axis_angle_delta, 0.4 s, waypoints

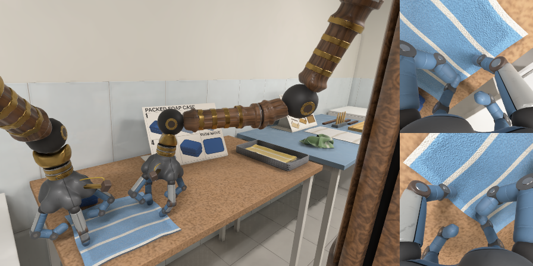R 486 154 840, 3 17 -98, 100 -8 2, 61, tips 0 -38 177, 34 0 132, 0 42 179, -34 0 132. L 502 380 845, -2 -17 -98, -100 8 1, 40, tips 0 30 185, 34 0 132, 0 -30 182, -34 0 132. Base. Camera -116 539 1292, 70 -66 -27, -68 -74 4

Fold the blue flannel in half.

right position: 0.1 0.0 -0.1; rotation: -0.09 0.98 0.16 0.2; gripper: 6.2; thumb: 0.0 0.0 0.1; index: 0.0 0.0 0.0; middle: 0.0 -0.1 0.0; ring: 0.0 0.0 0.0
left position: 0.5 -0.1 -0.7; rotation: -0.10 -0.99 0.08 1.5; gripper: 0.0; thumb: 0.0 -2.8 -1.2; index: 0.0 0.0 0.0; middle: 0.0 1.5 -0.3; ring: 0.0 0.0 0.0
base: 0.0 0.0 -0.1
